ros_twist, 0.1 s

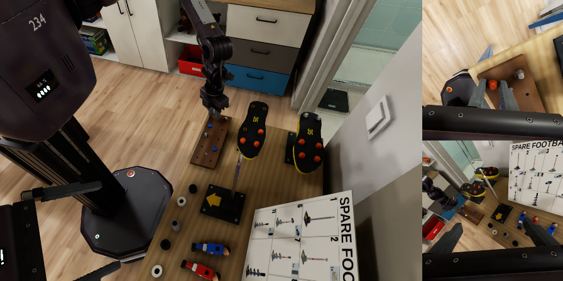R 370 -240 334, 53 64 -56, 56 -76 -32, 110. L 413 295 27, 0 0 -100, 83 -56 0, 24. Base. Camera 551 -282 669, -15 57 -81, 97 25 0

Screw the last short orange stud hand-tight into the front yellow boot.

right_twist: {linear: {x: 0.000, y: 0.000, z: 0.000}, angular: {x: 0.00, y: 0.00, z: 0.00}}
right_gripper: {position: 0.110}
left_twist: {linear: {x: 0.009, y: -0.001, z: 0.002}, angular: {x: 0.00, y: 0.00, z: 0.00}}
left_gripper: {position: 0.009}
cmd_vel: {linear: {x: 0.000, y: 0.000}, angular: {z: 0.00}}
